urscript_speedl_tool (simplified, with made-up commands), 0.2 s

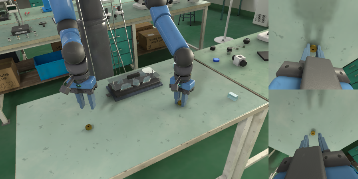R -221 488 616, 0 100 0, 98 0 -20, 35. L 168 581 713, 0 100 0, 75 0 -66, 24. Base. Camera 596, -4 57 82, 100 7 0

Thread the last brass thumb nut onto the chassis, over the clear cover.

right: speedl(in_tool([-0.011, -0.002, 0.018, 0.00, 0.00, -0.02]), a=5)
right: rq_move(161)
left: speedl(in_tool([0.000, 0.000, -0.022, 0.00, 0.00, 0.00]), a=5)
left: rq_move(255)
set_base([0.000, 0.000, 0.00])
